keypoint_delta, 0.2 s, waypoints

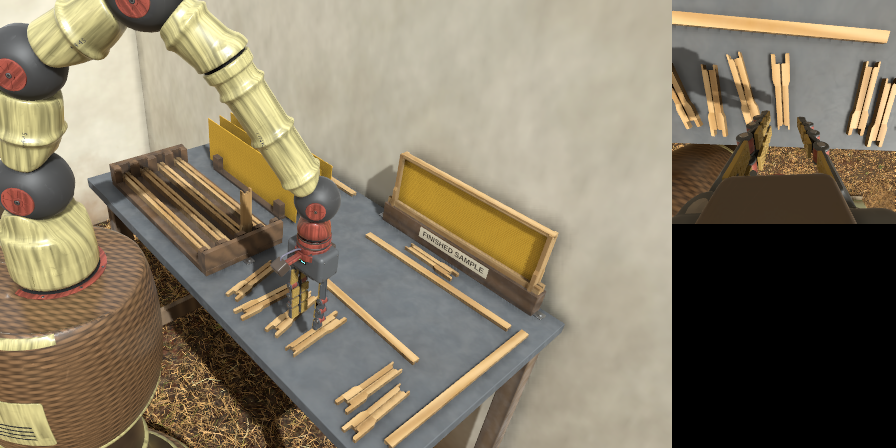R 9 803 819, -1 100 1, 73 1 -69, 43. Base. Camera 895, 5 58 82, 100 -8 0

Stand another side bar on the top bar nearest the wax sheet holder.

R500506505500500498500500498 B500500500
